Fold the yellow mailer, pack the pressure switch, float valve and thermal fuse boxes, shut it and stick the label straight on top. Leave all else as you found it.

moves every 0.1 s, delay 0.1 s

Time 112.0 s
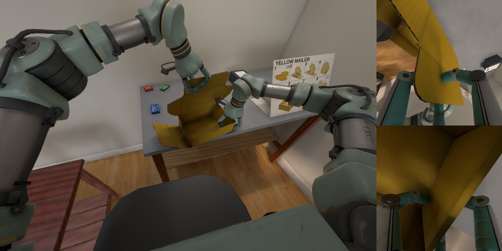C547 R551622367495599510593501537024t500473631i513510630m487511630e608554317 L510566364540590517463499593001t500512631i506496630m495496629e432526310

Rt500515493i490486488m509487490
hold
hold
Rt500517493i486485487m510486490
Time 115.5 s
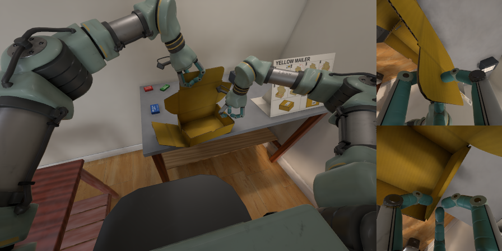C547 R549605369496599510593500537020t500477632i513508630m487508629e606546317 L505564371540590516463500593001t500512631i506496630m495496629e435525310

R483503496493497497500m495502502
R490512496i503501501
R497514497t500501500m498500501
R500512498
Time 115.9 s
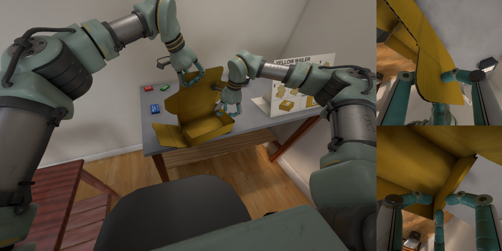C547 R545606368498600503592500539029t500477632i519511632m481511632e600544322 L505565371540590516463500593001t500512631i506496630m495496629e435525310

R500510499
R500510499m499501502
R500510499i500501501
Ri500501502
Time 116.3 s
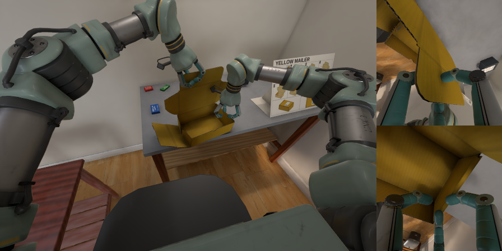C547 R545607369498600504592500539029t500477632i520510631m481510630e600545322 L505565371540590516463500593001t500512631i506496630m495496629e435525311

Ri500502503m499502504
Rm498503505
hold
Ri501502504m498503506
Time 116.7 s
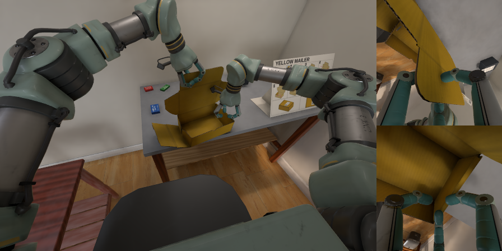C547 R545607369499600504592500539029t500477632i519510631m481510630e600545323 L505565372540590516463500593001t500512631i506496630m495496629e435526311

Ri501503504m498503506
R505500498t500492500i509507504m490508506
R514481497t500488505i520514512m479515514
R519470497499505501500t500481513i526517516m472519517
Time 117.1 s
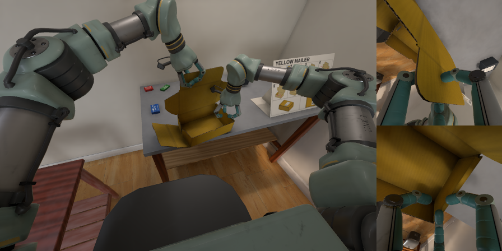C547 R545607369499600503592500539033t500473633i521512633m480511632e600545323 L505565372541590516463500593001t500512631i506496630m495496629e436525311

R514471497500515501500t500484513i523515513m472518514
R503482498500525502500i508504505m489506505
R496491499501531501500i498497500m502497500
R494494501500533502500i495495499m507494498
